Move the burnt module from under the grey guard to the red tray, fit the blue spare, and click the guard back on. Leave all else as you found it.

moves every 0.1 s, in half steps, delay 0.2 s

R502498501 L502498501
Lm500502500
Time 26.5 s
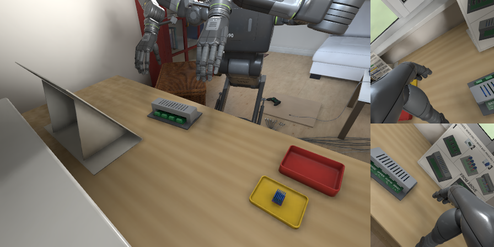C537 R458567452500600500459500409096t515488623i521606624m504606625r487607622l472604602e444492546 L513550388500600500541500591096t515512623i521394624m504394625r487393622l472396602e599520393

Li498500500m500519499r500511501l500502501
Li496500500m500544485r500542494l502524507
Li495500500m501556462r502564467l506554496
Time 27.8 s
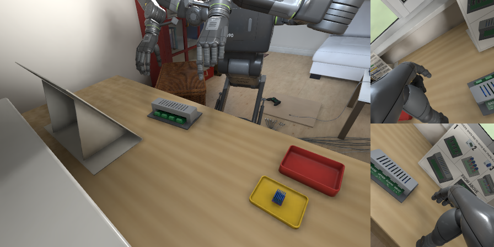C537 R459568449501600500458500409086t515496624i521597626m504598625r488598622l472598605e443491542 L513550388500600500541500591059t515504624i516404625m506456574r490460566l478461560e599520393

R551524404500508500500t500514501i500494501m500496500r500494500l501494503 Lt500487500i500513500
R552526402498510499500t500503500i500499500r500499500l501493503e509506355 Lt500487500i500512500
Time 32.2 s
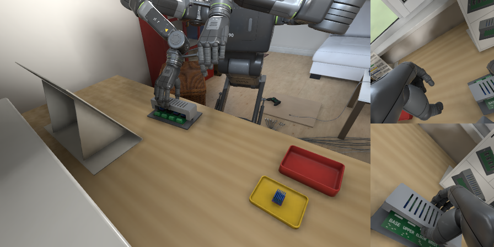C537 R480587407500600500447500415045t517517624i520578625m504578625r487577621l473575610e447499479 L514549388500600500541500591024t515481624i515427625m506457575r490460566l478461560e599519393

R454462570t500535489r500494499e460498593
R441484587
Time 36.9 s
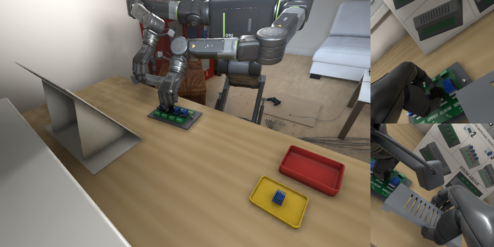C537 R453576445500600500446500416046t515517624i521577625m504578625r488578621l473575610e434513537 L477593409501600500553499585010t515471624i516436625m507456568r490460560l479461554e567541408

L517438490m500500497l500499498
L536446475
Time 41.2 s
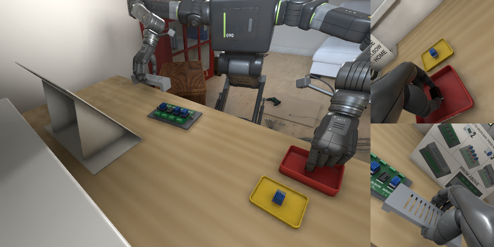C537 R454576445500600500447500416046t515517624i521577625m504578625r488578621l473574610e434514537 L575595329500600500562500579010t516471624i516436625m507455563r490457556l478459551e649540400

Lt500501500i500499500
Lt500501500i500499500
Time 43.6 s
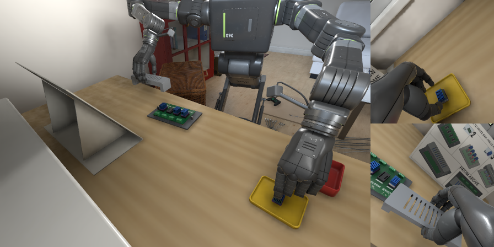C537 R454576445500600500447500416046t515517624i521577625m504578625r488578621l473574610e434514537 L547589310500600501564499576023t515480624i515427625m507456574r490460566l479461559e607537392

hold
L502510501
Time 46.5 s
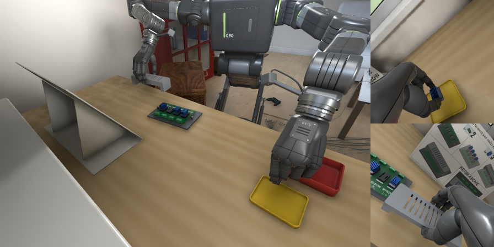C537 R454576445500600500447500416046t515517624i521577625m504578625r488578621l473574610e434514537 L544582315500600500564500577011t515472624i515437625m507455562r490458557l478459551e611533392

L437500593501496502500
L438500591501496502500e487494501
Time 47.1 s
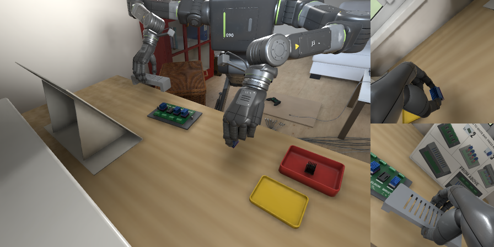C537 R454576445500600500447500416046t515517624i521577625m504578625r488578621l473574610e434513537 L524580342500600500560500580011t515472624i515437625m507455562r490458556l478458551e613531392

L438500589502496501500e449500505
L438498591502496501500e442500509
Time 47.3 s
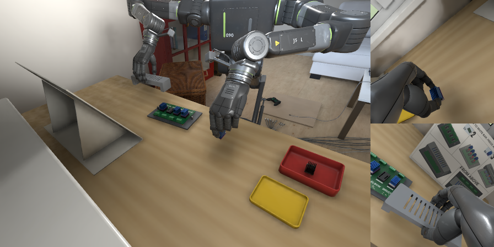C537 R454576445500600500446500416046t515517624i521577625m504578625r488578622l473574610e434514537 L517580352500600500559501581011t515472624i515437625m507455562r490458556l478458551e609531392

L438502591500496500500e439500512
L438500591500496500500e434500515
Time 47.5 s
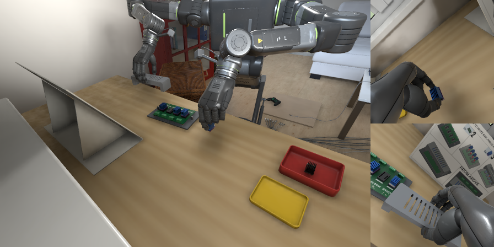C537 R454576445500600500447500416046t515517624i521577625m504578625r487578622l473574610e434514537 L510581361500600500558500582011t515472624i515437625m507455562r490458556l478458551e604531392

L437500593e426502519
L438500591500496500500e427502523
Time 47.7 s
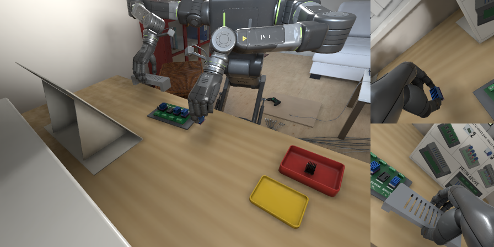C537 R454576445500600500447500416046t515517624i521577625m504578625r487578622l473574610e434513537 L504581371500600500556500583011t515472624i515437625m507455562r490458556l478458551e598531393

L438500589e426502529
L440502589502496501500e424502533
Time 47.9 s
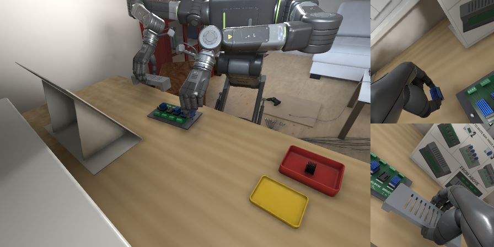C537 R454576445500600500446500416046t515517624i521577625m504578625r487578622l473574610e434514537 L497581380500600500556500583011t515472624i515437625m507455562r490458556l478458551e591531395

L444504584e428504534
L451510574500498500500e437506534
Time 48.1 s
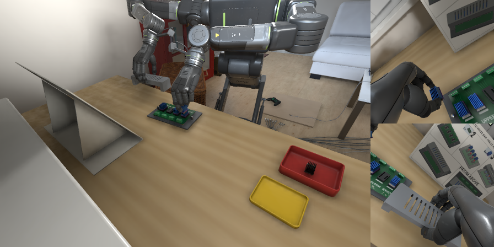C537 R454576445500600500446500416046t515517624i521577625m504578625r487578622l473574610e434513537 L490581389500600500554500584011t515472624i515437625m507455562r490458556l478458551e583532398

L458514561
L471518544
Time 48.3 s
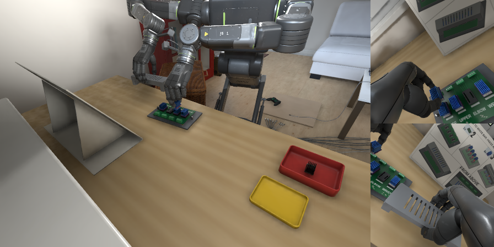C537 R454576445500600500446500416046t515517624i521577625m504578625r487578622l473574610e434513537 L485582396500600501553499585011t515472624i515437625m507455562r490458556l478458551e576532402

Rt501538488r500493499 L484524527
L495524509499500502500
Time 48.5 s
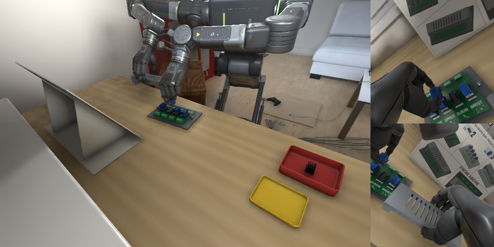C537 R453576445500600500446500416046t515517624i521577625m504578625r487578622l473574610e434514537 L479584405500600500553500585011t515472624i515437625m507455562r490458556l478458551e570533405

L501526502
L504520501
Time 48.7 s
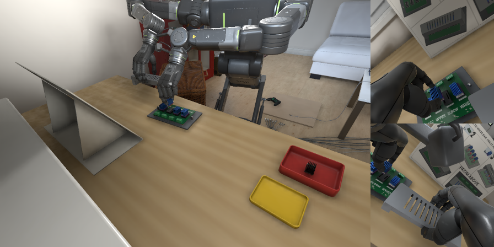C537 R454576445500600500446500416046t515517624i521577625m504578625r487578622l473574610e434513537 L477586408500600500553500585011t515472624i515437625m507455562r490458556l478458551e567534407

hold
hold
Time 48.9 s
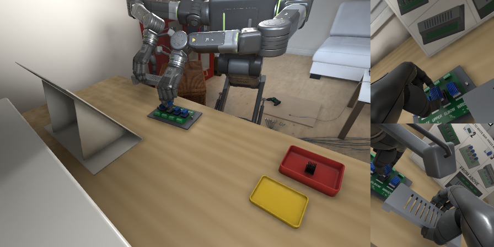C537 R454576445500600500447500416046t515517624i521577625m504578625r487578622l473574610e434513537 L476589408499600500553500585011t515472624i515437625m507455562r490458556l478458551e567536407

hold
hold
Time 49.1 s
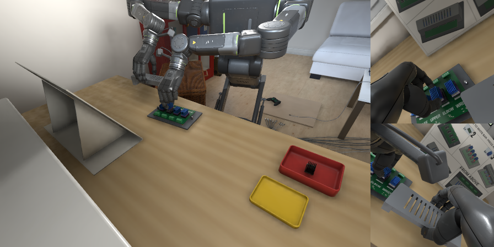C537 R454576445500600500447500416046t515517624i521577625m504578625r487578622l473574610e434513537 L477591408499600500553500585011t515472624i515437625m507455562r490458556l478458551e567537407

hold
L502496499
hold
Lt503479493r500499499
hold
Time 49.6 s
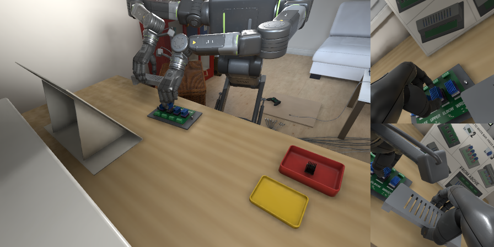C537 R454576445500600500446500416046t515517624i521577625m504578625r487578622l473574610e434513537 L477591408499600500553500585011t515472624i515437625m507455562r490458556l478458551e567537407

hold
L502500501
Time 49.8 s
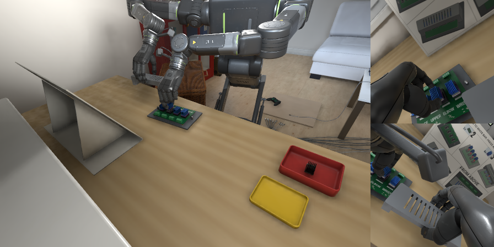C537 R454576445500600500446500416046t515517624i521577625m504578625r487578622l473574610e434513537 L477591408499600500553500585011t515472624i515437625m507455562r490458556l478458551e567537407

L501504502502498501500
L501510502
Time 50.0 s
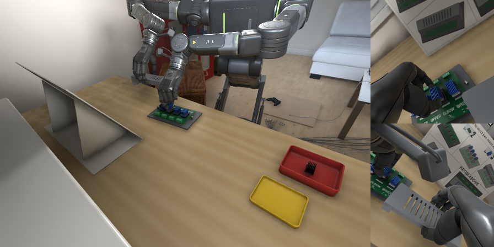C537 R454576445500600500447500416046t515517624i521577625m504578625r487578622l473574610e434513537 L477591408499600500553500585011t516472624i515437625m507455562r490457556l478458551e567537407

L501512502
L504514501
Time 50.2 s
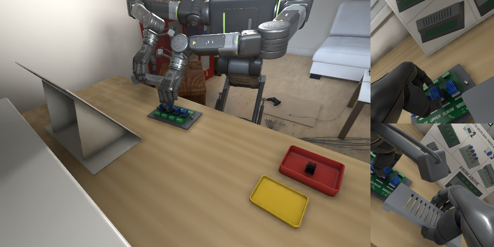C537 R454576445500600500447500416046t515517624i521577625m504578625r487578622l473574610e434513537 L477591408499600501553500585011t516472624i515437625m507455562r490457556l478458551e567537407

L503516503
L502518501501500498500
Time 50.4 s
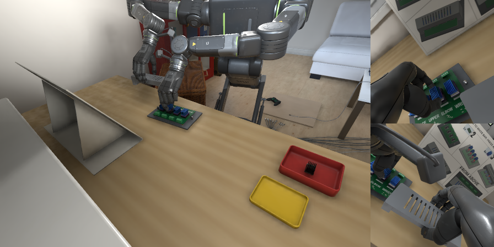C537 R454576445500600500447500416046t515517624i521577625m504578625r487578622l473574610e434513537 L476592408499600501552500585011t515472624i515437625m507455562r490457556l478458551e567538408

L502518501
L502516501
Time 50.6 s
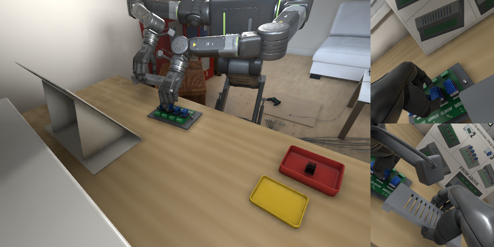C537 R454576445500600500447500415046t515517624i521577625m504578625r487578622l473574610e434513537 L477593408499600501552500585011t515472624i515437625m507455562r490457556l478458551e567539408

L502512501
L502514501
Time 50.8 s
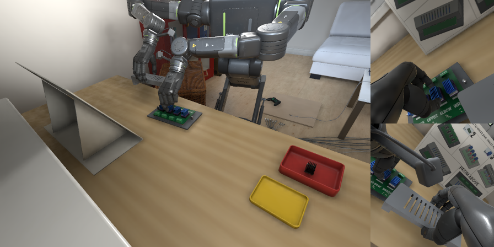C537 R454576445500600500447500416046t515517624i521577625m504578625r487578622l473574610e434513537 L477594408500600501552499585011t515472624i515437625m507455562r490457556l478458551e567539408

hold
L504516501
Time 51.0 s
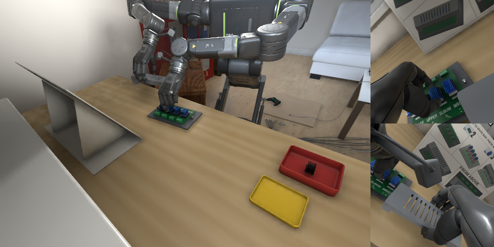C537 R454576445500600500447500416046t515517624i521577625m504578625r487578622l473574610e434513537 L476594408499600501552499585011t515472624i515437625m507455562r490457556l478458551e567539408

hold
hold
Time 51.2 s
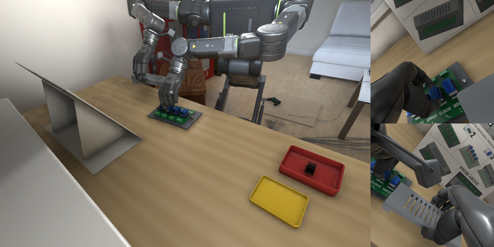C537 R454576445500600500447500416046t515517624i521577625m504578625r487578622l473574610e434513537 L476594408499600501552500585011t515472624i515437625m507455562r490457556l478458551e567539408

L502506501
L502500501
L502496501
L504492501
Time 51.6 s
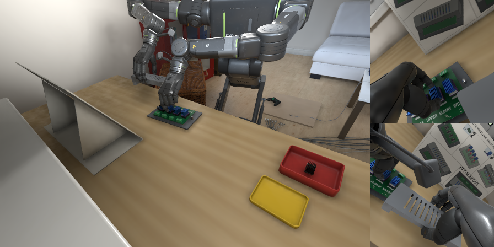C537 R454576445500600500447500416046t515517624i521577625m504578625r487578622l473574610e434513537 L477594408499600501552499585011t515472624i515437625m507455562r490457556l478458551e567539408

hold
Rt500537488r501492498
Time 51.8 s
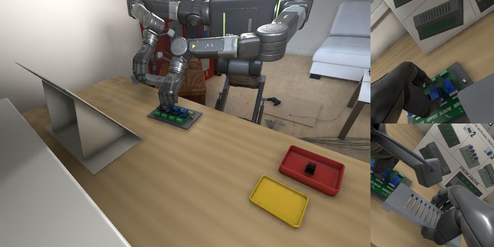C537 R453576445500600500446500416046t515517624i521577625m504578625r487578622l473574610e434514537 L476594408500600501552499585011t515472624i515437625m507455562r490457556l478458551e567539408

hold
hold
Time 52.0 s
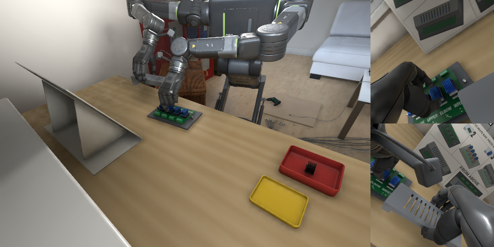C537 R453576445500600500446500416046t515517624i521577625m504578625r487578622l473574610e434514537 L477594408500600501552499585011t515472624i515437625m507455562r490457556l478458551e567539408

Lt501484496i502514496
L501496502t501495499i501505499
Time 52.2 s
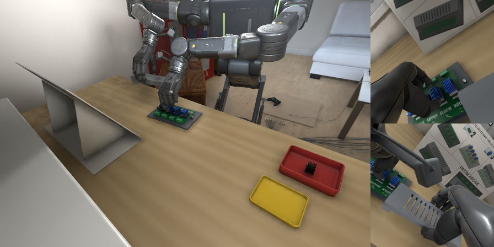C537 R453576445500600500446500416046t515517624i521577625m504578625r487577622l473574610e434514537 L477594408500600501552499585011t515472624i515437625m507455562r490457556l478458551e567539408

L502498501t500501500i500499500
L502498501t500501500
L502490501t500502500i500499500
L502478501t500502500i500498500
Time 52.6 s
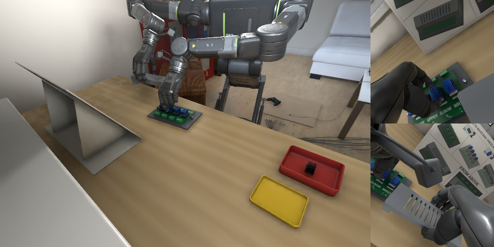C537 R454576445500600500447500416046t515517624i521577625m504578625r487577622l473574610e434513537 L477594408500600501552499585013t515474624i515435625m507455562r490457556l478458551e567539408

L504454499t500505500i500494500m500501502r500501501l500501501
L512438495t500506500i500493500m500501506r500501502l500501504
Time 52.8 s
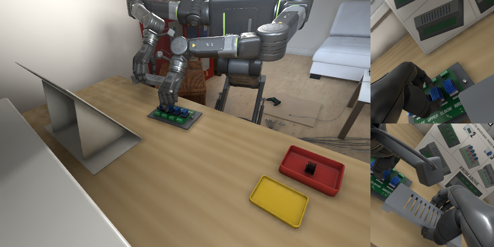C537 R454576445500600500446500416046t515517624i521577625m504578625r487577622l473574610e434513537 L476593408500600501552499585015t515475624i515435625m507455562r490457556l478458551e567539408

L530438475t500504500i500494500r500502506l500501503e527464478
R505496497 L550448454m499500506r500501504l501502506e551468466
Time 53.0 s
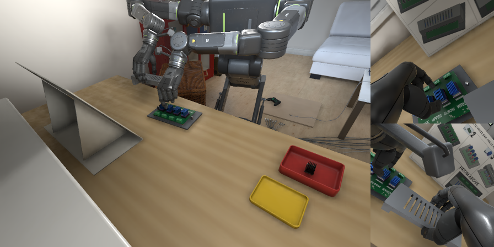C537 R454576445500600500447500416046t515517624i521577625m504578625r487577622l473574610e434513537 L477587408500600501552499585019t515477624i515431625m507456563r490458556l478459552e567537407

R513498485 L570462434m499500506r500503504l501500503e569480459
R525498470 L578476426m500500505r500502503l500499503e580490460
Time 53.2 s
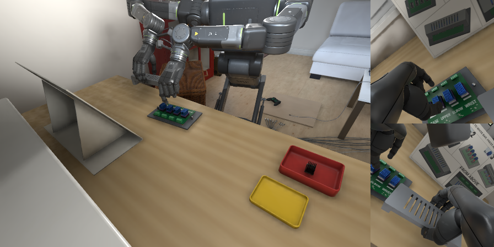C537 R454576445500600500446500416046t515517624i521577625m504578625r487577622l473574610e434513537 L480581405500600501552499585023t515480624i515428625m507456568r490459560l478460554e569533405

R540498447 L582482421m500500502r500501503l500500502e585492463
R553496428 L581482423m500500502e585492470
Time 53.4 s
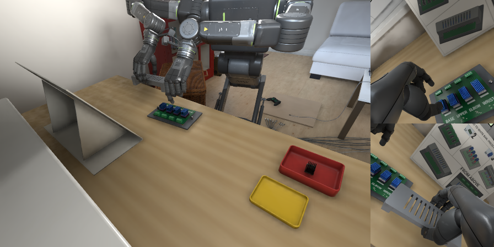C537 R455576443500600500447500416046t515517624i521577625m504578625r487578622l473574610e434511535 L488578398500600501552499585023t515480624i515427625m506456571r490460562l478460557e577531401

R563498416e519448370 L583482423r500500502e586494474
R566498412 L583482423r500499502l501500501e584494480
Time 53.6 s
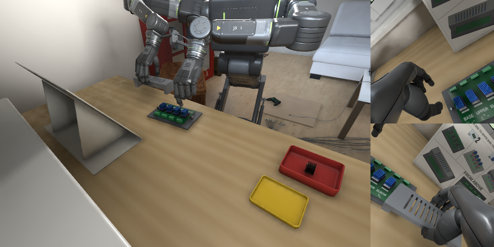C537 R459576436500600500446500416046t515517624i521577625m504578625r487578622l473574610e434505526 L496576389500600501552499585024t515480624i515427625m506456573r490461564l478460558e586530397

R566500410 L584482422l501500501e583496486
R566500412498498501500 L581482423e577494490
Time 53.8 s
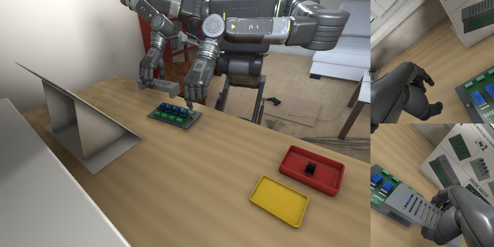C537 R466577427500600501446501416046t515517624i521577625m504578625r487578622l473574610e436499512 L505575381500600501552499585023t515480624i515427625m506456574r490461565l478461559e595529394

R558510427 L578482426e572496495
R545518442 L573484431e567496498
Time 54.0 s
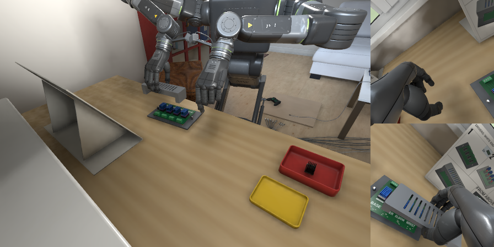C537 R473577418500600501447501415046t515517624i521577625m504578625r487578622l473574610e440496499 L513573372500600501552499585023t515480624i515427625m506456574r490460566l479461560e604529392

R526524466 L558486448
R512530487 L541490466
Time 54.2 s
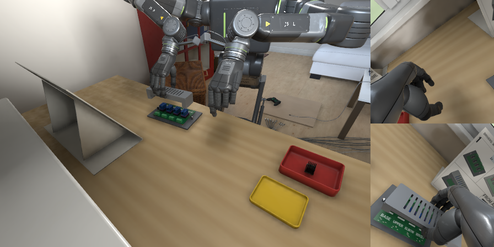C537 R478579410500600500447500415046t515517624i521577625m504578625r487578622l473574610e445495488 L521571365500600501552499585023t515480624i515427625m506456574r490460566l479461560e612528392

R502530499 L519492484
R501528502
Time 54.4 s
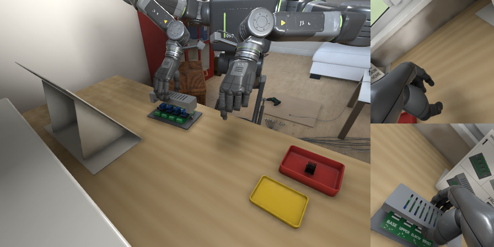C537 R481582407500600500447500415046t515517624i521577625m504578625r487578622l473574610e447496482 L527571359500600502552499585023t515480624i515427625m506456574r490460566l479461560e618528391

R499516502
hold
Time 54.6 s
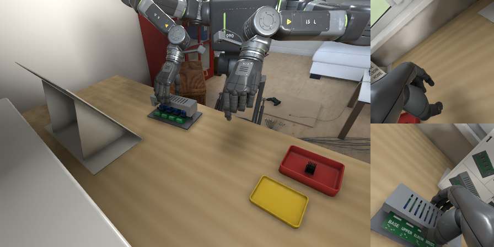C537 R481585407500600500447500415046t515517624i521577625m504578625r487578622l473574610e447498480 L528570358500600502552499585023t515480624i515427625m506456574r490460566l479461560e620528392

L502498501
R501498502
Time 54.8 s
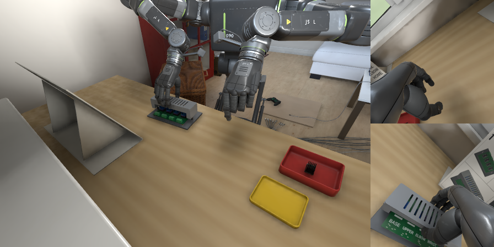C537 R481587407500600500447500415046t515517624i521577625m504578625r487578622l473574610e447499479 L528570358500600501552499585023t515480624i515427625m506456574r490460566l479461560e620528392

hold
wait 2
L499498504
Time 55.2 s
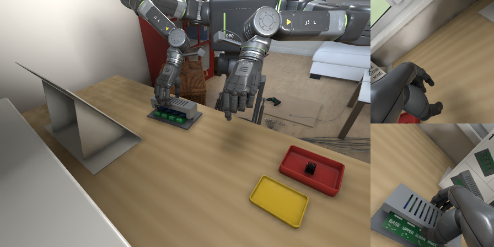C537 R481587407500600500447500415046t515517624i521577625m504578625r487578622l473574610e447499479 L528570358500600501552499585023t515480624i515427625m506456574r490460566l479461560e620528392

hold
hold
hold
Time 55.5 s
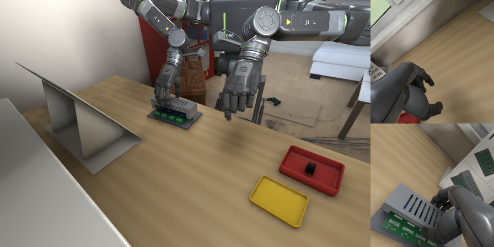C537 R481587407500600500447500415046t515517624i521577625m504578625r487578622l473574610e447499479 L528570358500600501552499585023t515480624i515427625m506456574r490460566l479461560e620528392

R502498501501500498500
R499502502
R499508502502500499500
